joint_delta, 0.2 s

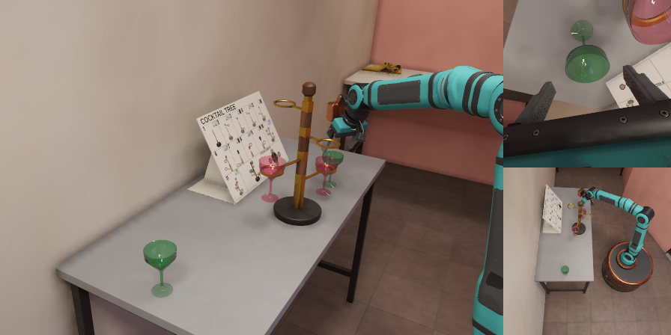R joints 19 5 103 3 46 -6, 757 -237 157, 43 -11 -90, 26 97 1, 100. Camera -118 902 707, 69 -59 -42, -64 -77 4

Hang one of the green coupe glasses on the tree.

R496520507493473506500
